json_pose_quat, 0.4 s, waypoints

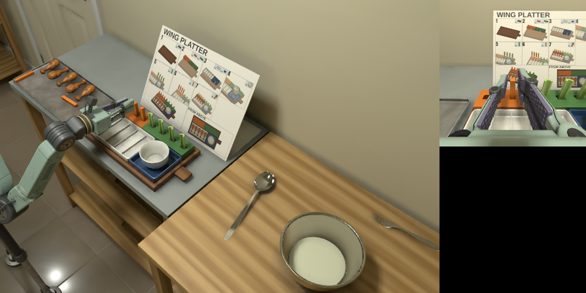R 601 -330 119, 99 0 -15, 0 -100 0, 20. Base. Camera 28 -1244 1035, 51 45 -74, 66 -75 0
{"arm": {"position": [0.601, -0.330, 0.119], "rotation": [0.000, 0.757, 0.001, 0.653], "gripper": 0.020}, "base": [0.000, 0.000, 0.000]}

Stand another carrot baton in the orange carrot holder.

{"arm": {"position": [0.598, -0.330, 0.123]}}
